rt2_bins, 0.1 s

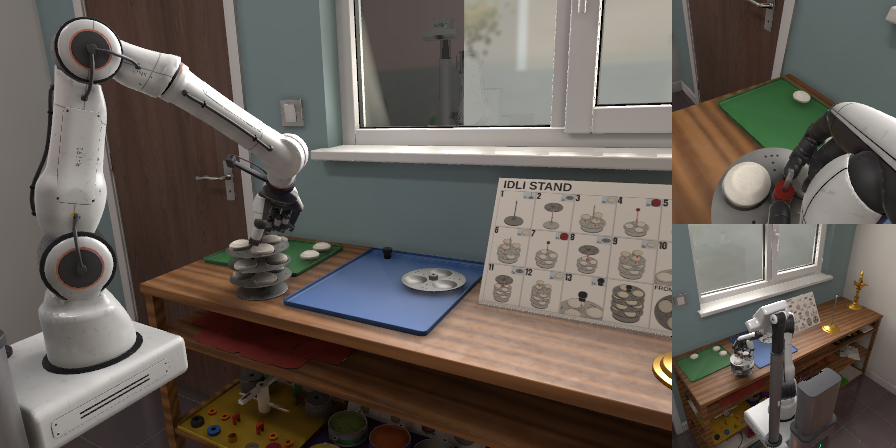R 513 -8 951, -18 34 -93, 88 47 0, 14, tips 24 41 154, 24 92 156, 9 61 99, -14 59 86, -32 58 77. Base. Camera -398 -873 1312, 80 55 -25, 55 -83 -6

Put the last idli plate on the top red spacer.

0 128 128 131 128 128 128 228 128 128 128 128 128 128 128 128 128 128 127 130 128 128 128 128 128 128
